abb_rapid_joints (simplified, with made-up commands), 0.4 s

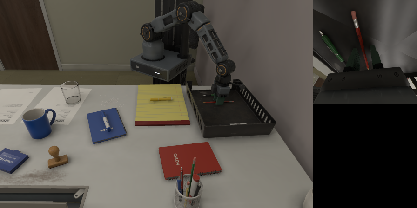R joints -75 54 80 -1 46 -52, 198 522 19, 1 -1 -100, 79 62 0, 30. Torso joints 536. Camera 1138 759 629, -68 -46 -57, -56 83 0
MoveAbsJ [-75.3,54.3,80.2,-0.6,45.8,-52.5], v10, fine, tool0;
g_MoveTo 30.0;
Set_torso [536.5];

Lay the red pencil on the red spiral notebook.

MoveAbsJ [-75.3,54.4,80.1,-0.6,45.6,-52.5], v10, fine, tool0;
g_MoveTo 0.0;
